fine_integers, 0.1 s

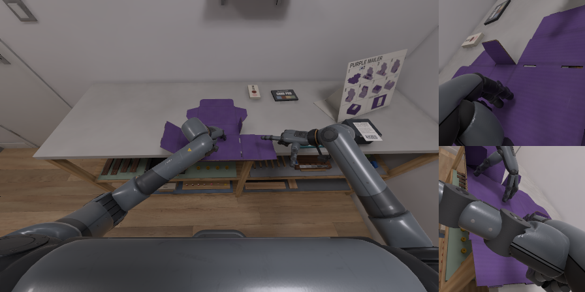R 493 -280 852, 9 13 -99, 55 82 16, 71, tips 125 4 34, 33 143 97, 6 40 64, -13 37 59. L 532 15 828, 0 2 -100, -82 58 1, 96, tips 17 13 122, 29 -106 123, 6 -107 125, -18 -107 121. Base. Head 0 55. Camera 123 0 1405, 57 0 -82, 0 -100 0
49255,-27996,85153,9000,29521,2354,7077,12453,428,3380,3331,14266,9664,560,4045,6421,-1300,3733,5937,53190,1533,82809,-14433,27804,278,9600,1679,1254,12157,2908,-10609,12316,560,-10672,12459,-1798,-10691,12099,0,0,0,-15,9591

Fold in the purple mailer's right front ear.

44368,-29305,84721,9600,29415,2088,7088,12453,412,3359,3343,14261,9670,560,4000,6462,-1261,3689,5977,53098,-64,82667,-12845,28734,534,9600,1653,1273,12163,2922,-10591,12330,560,-10665,12457,-1787,-10708,12094,5,1,3,-10,9586
